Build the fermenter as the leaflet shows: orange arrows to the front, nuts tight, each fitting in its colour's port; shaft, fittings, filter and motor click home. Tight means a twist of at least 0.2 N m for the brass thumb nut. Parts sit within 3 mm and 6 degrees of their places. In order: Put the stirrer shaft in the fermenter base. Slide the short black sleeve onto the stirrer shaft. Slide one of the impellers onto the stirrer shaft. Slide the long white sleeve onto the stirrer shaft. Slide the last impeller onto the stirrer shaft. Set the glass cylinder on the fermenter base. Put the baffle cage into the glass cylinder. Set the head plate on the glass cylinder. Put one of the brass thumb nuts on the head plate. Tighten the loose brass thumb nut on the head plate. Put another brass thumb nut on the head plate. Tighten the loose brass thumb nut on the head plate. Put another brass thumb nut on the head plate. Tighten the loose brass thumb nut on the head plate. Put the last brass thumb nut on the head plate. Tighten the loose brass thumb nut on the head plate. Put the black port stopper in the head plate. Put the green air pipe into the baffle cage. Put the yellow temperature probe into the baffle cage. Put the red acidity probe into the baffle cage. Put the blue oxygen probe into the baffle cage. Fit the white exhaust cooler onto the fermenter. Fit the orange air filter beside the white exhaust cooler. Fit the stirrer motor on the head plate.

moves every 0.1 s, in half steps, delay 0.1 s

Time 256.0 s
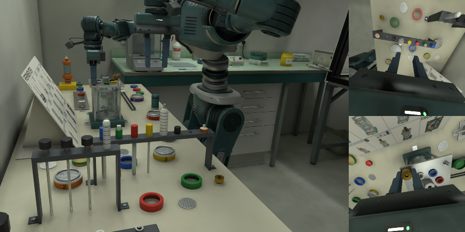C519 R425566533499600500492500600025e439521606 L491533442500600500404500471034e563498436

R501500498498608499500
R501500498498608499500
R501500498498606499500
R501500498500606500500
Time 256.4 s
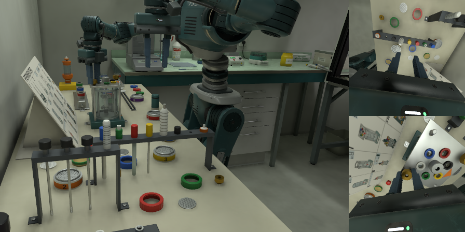C519 R425566533500600500564500576025e440523606 L491533442500600500404500471034e563498436

R501500498500608500500e510524494
R501500498498602499500
R501500498500564500500
R501500498500524500500
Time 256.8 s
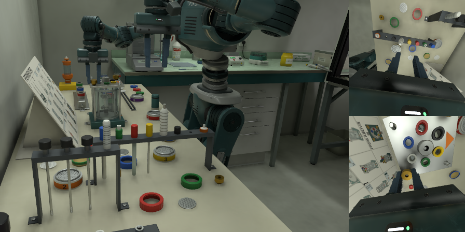C519 R425566534500600500598500521025e441527605 L491533442500600500404500471034e563497436

hold
hold
R501500498500500500510
R501500498500500500509
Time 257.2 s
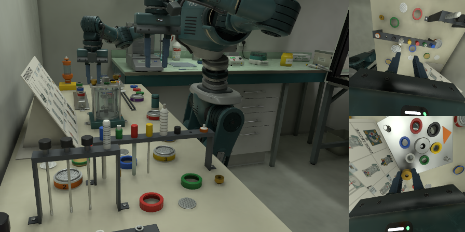C519 R425566534500600500598500518026e441527605 L491533443500600500404500471034e563497436

hold
hold
R499500502500492500500
R499500502500456500500
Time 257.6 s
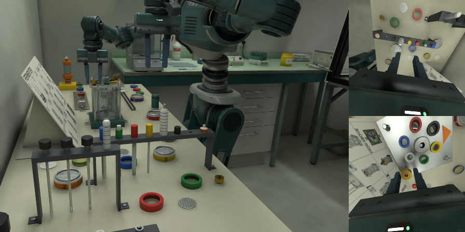C519 R425566533500600500598500520034e441527605 L491533442500600500404500471034e563497436

R500500500499416502500
R500500500498396499500
R500500500500392500500
R499498502500392500500
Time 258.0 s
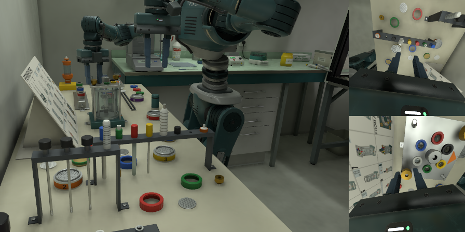C519 R425566533500600500563500577034e440524606 L491533442500600500404500471034e563497436

R500500500500392500500
R500500500500392500500
R500500500500392500500
R499500502500394500500
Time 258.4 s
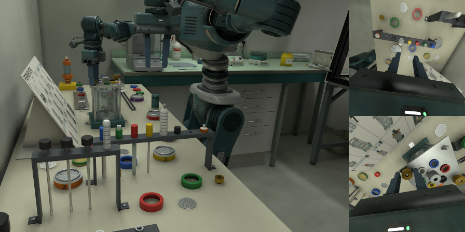C519 R425566533500600500490500599034e439520606 L491533442500600500404500471034e563497436

R500500500500392500500
R500500500500392500500
R500498500498392499500
R500500500498392499500
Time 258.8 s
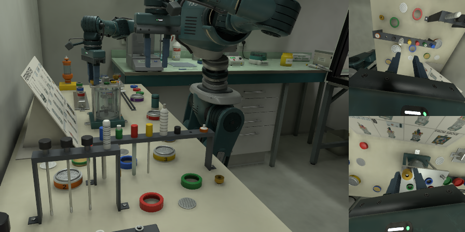C519 R425566533500600500422500563034e438517607 L491533442500600500404500471034e563497436

R500500500500392500500
R500500500499392502500
R500500500499394502500
R499500502500394500500
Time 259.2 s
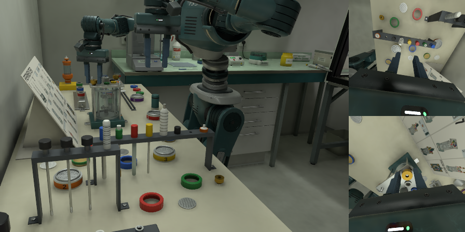C519 R425566533499600500400499490034e437515607 L491533442500600500404500471034e563497436

R500500500500392500500
R500500500500392500500
R500500500500392500500
R500500500500392500500
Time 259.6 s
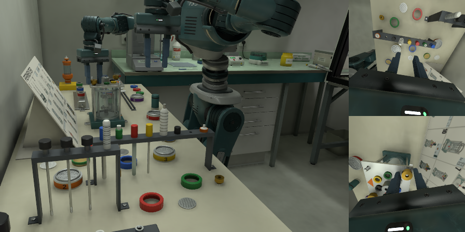C519 R425566533500600500437499423034e437513608 L491533442500600500404500471034e563497436

R500500500500392500500
R500500500500392500500
R500500500500392500500
R500500500500392500500
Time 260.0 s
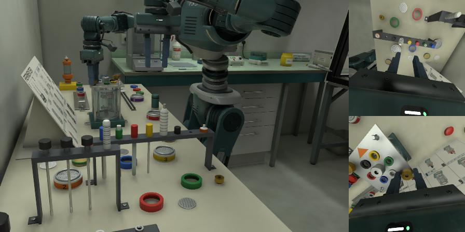C519 R425566533500600500510500401034e437511608 L491533442500600500404500471034e563497436

R500500500500392500500
R500500500500392500500
R500500500500400500500
R500500500500436500500
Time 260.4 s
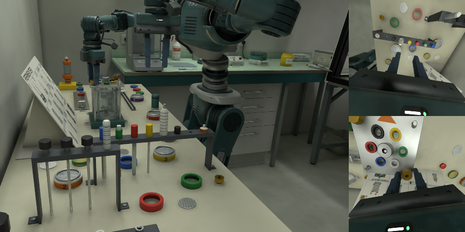C519 R425566533500600500576500435034e436510608 L491533442500600500404500471034e563497436

hold
hold
hold
R500500500500500500466
hold
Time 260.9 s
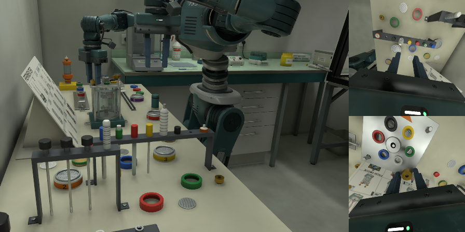C519 R425566533500600500583500444034e436509608 L491533442500600500404500471034e563497436

hold
hold
R500500500500524500500e501506503
R500500500500566500500
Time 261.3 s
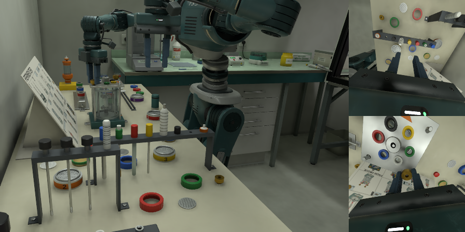C519 R425566533500600500582500443026e436510608 L491533442500600500404500471034e563498436

R500500500500596500500
R500500500500606500500
R500500500500606500500
R500500500500608500500
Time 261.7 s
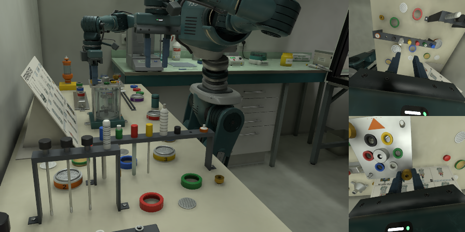C519 R425566533500600500528500404026e437511608 L491533442500600500404500471034e563498436

R500500500500608500500
R500500500500608500500
R500500500500608500500e503514499
R500500500500608500500
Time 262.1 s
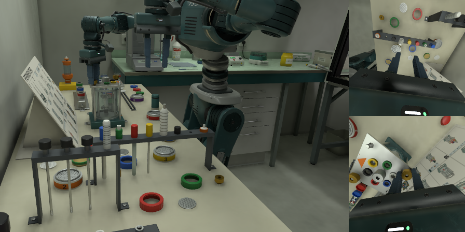C519 R425566533499600500452499412026e437513608 L491533442500600500404500471034e563497436

R500500500500608500500
R500500500500608500500
R500500500500608500500
R500500500500608500500
